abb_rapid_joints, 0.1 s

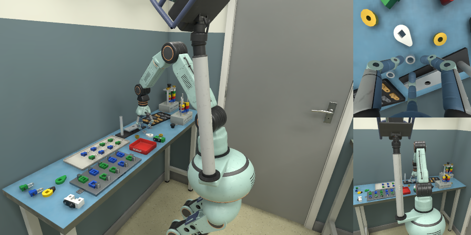R joints 13 23 106 3 42 -39, 446 -109 49, 0 0 -100, 91 41 0, 42, tips 0 -29 147, 25 14 146, -25 15 147. Torso joints 244. Base. Camera -291 897 597, 41 -84 -36, -89 -45 3
MoveAbsJ [13.2,23.2,106.0,3.0,41.5,-39.3], vmax, fine, tool0;
g_MoveTo 41.6;
Set_thumb [0.0,-28.8,146.9];
Set_index [25.0,14.2,146.3];
Set_middle [-24.8,14.7,146.6];
Set_torso [243.9];
Set_base [0.0,0.0,0.0];

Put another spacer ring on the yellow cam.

MoveAbsJ [13.7,24.8,106.2,3.3,39.8,-39.9], vmax, fine, tool0;
g_MoveTo 42.0;
Set_index [24.9,13.6,146.2];
Set_middle [-24.6,14.7,146.6];
Set_base [0.0,-0.2,0.0];
